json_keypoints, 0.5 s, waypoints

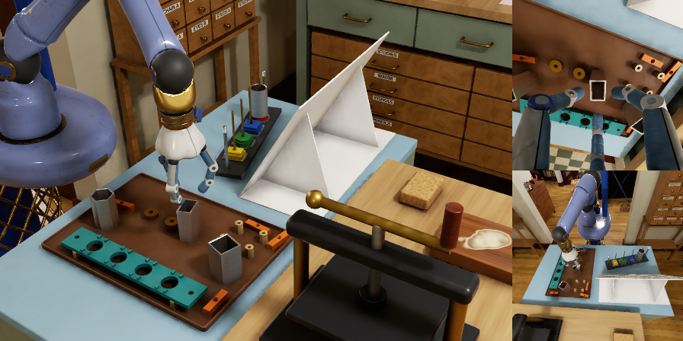R 555 -34 922, -1 0 -100, 98 -21 -1, 47, tips 0 -31 146, 28 16 146, -27 16 146. Base. Camera 1264 -802 1660, -48 68 -56, 83 56 -3
{"arm": {"points": [556.2, -34.4, 1041.8, 522.6, -27.1, 922.0, 588.0, -41.2, 921.6], "thumb": [0.0, -31.2, 146.4], "index": [27.5, 15.9, 146.3], "middle": [-27.3, 15.5, 146.2]}, "base": [0.0, 0.0, 0.000]}

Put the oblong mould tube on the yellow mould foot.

{"arm": {"points": [556.6, -36.7, 999.2, 523.3, -29.6, 879.3, 589.1, -43.9, 879.2], "thumb": [0.0, -31.4, 146.5], "index": [27.9, 16.0, 146.4], "middle": [-27.5, 15.5, 146.0]}, "base": [0.1, 0.0, 0.000]}
